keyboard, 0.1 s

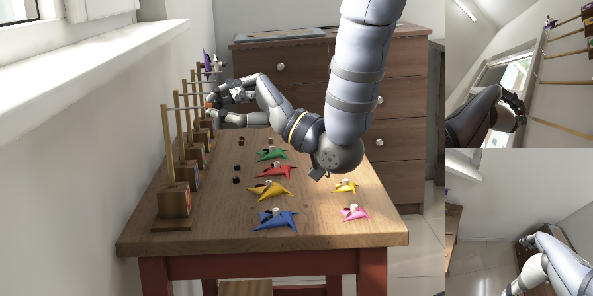R 377 -26 1610, 0 100 0, -76 0 65, 96, tips 15 -12 123, 21 106 124, 4 106 125, -13 107 122, -28 104 102. L -30 196 897, -100 -1 7, -6 67 -74, 5, tips 15 -36 125, 24 -56 126, 6 -57 125, -10 -42 59, -22 -41 53. Base. Camera 393, -2 29 96, 100 8 0

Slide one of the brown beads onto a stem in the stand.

L> a6 x5
